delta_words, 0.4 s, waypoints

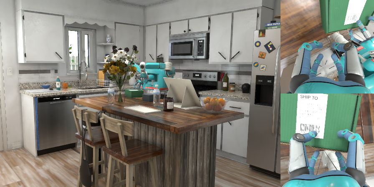R -34 325 3143, -42 87 -24, 18 34 92, 73, tips 0 -43 123, 42 0 123, 0 44 123, -43 0 123. L 44 227 2949, 8 92 39, -90 -10 43, 36, tips 0 25 123, 24 0 123, 0 -25 123, -25 0 123. Base. Camera 1340, 0 12 99, 100 0 0

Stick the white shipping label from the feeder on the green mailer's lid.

R left 31 near 5 ccw 5 close 1t500500500i501500500m500499500r500500500 L right 0 tipaway 0 close 1t500499500i500500500m500500500r500500500 B500500500
